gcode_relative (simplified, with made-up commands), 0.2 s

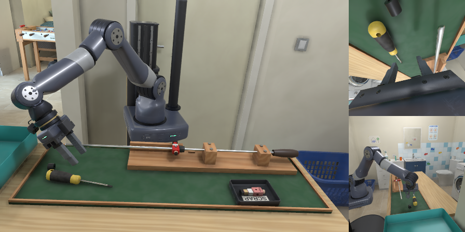R 472 -321 862, 22 55 -81, -93 36 -1, 54. Base. Camera 1200 -274 1332, -86 30 -42, 29 95 8

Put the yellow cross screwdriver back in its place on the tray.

G91 G1 X9.2 Y-39.7 Z-13.1 A5.1 B-1.5 C-0.6 S53.8
